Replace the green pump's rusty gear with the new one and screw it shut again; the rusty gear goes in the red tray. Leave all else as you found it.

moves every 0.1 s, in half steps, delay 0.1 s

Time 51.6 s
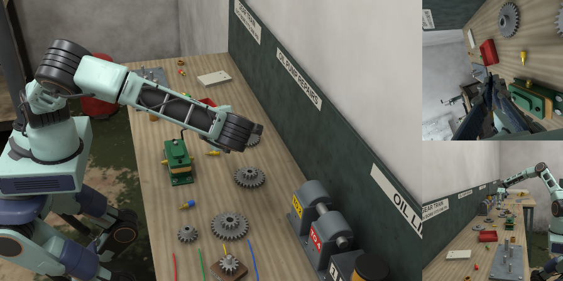C536 R498667493482550585517586452004e429601448

R498526474
R500514493
R499504498499500498500
hold
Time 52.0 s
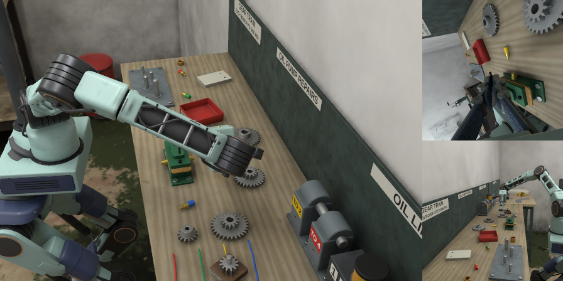C536 R497671485481549585510587452004e431605445

hold
R500516500
R499530498500498500500
R502522499
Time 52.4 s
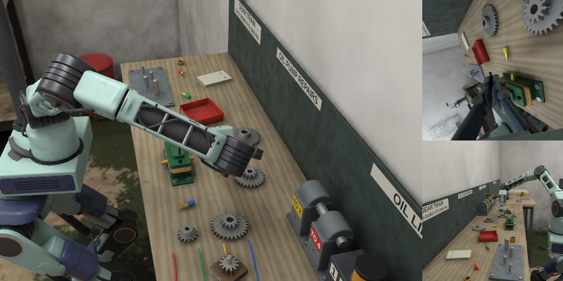C536 R497673485481550585511587451004e431606445

R502506499
R500500500499500498500
hold
hold
